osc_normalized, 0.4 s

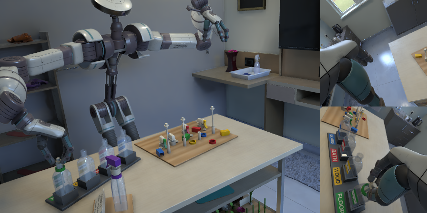R 655 -717 183, 0 0 -100, 50 87 0, 18, tips 21 38 153, 34 77 155, 10 77 155. L 544 365 468, 0 0 -100, -100 0 0, 119, tips 21 14 152, 30 -130 154, 6 -130 154. Base. Camera 1637 -1059 656, -72 63 -31, 68 73 -9

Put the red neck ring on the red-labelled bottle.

[0.016, 0.080, 0.219, 0.000, 0.000, 0.000, 0.22, -0.001, -0.072, 0.000, 0.000, 0.074, 0.000, 0.000, 0.076, -0.006, 0.000, 0.000, 0.000, 0.000, 0.000, 0.000, -1.00, 0.000, 0.000, 0.000, 0.000, 0.000, 0.000, 0.000, 0.000, 0.000, 0.000, 0.000, 0.000]
